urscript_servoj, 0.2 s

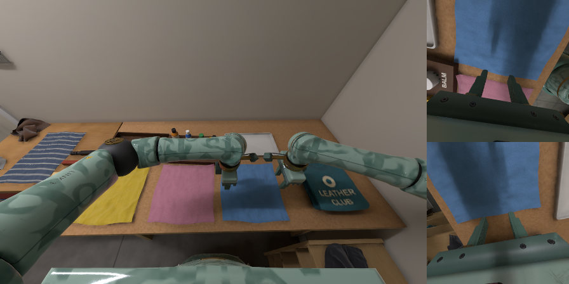R joints 63 57 -81 115 94 -96 -3, 396 -264 73, 2 0 -100, 100 1 2, 46. L joints 71 4 -90 88 97 -105 28, 393 -52 73, 1 -1 -100, -100 0 -1, 44. Torso joints 360. Base. Head 0 49. Camera 136 0 594, 66 0 -75, 0 -100 0
servoj([1.1010, 1.0026, -1.4106, 2.0095, 1.6444, -1.6776, -0.0511]) # right
rq_move(149) # right
servoj([1.2318, 0.0663, -1.5737, 1.5425, 1.7011, -1.8397, 0.4935]) # left
rq_move(152) # left
set_torso([0.360])
set_base([0.000, 0.000, 0.0000])
set_head([0.0007, 0.8485])

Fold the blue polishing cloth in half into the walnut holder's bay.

servoj([1.0506, 0.9888, -1.4193, 1.9846, 1.5757, -1.6282, -0.0717]) # right
servoj([1.1919, 0.0564, -1.5896, 1.5038, 1.6498, -1.8101, 0.4543]) # left
set_base([0.000, 0.000, -0.0005])
